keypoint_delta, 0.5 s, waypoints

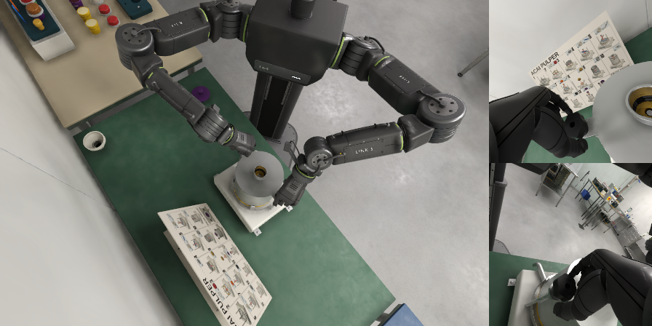R 53 820 367, -1 100 0, 100 1 2, 27, tips 12 12 104, 13 66 105, 5 37 62, -8 34 54, -18 32 49. L 172 819 210, 0 100 2, 56 -1 83, 27, tips 13 -12 104, 13 -67 105, 5 -36 62, -8 -34 54, -18 -33 49. Base. Camera 1844, 7 93 36, 100 -7 0

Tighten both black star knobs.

R500499500512501483494500520t500500500i500500500m500500500r500500501l500501501 L500499501479502500520500494t500500500i500501500m500500501r500501502l500500500
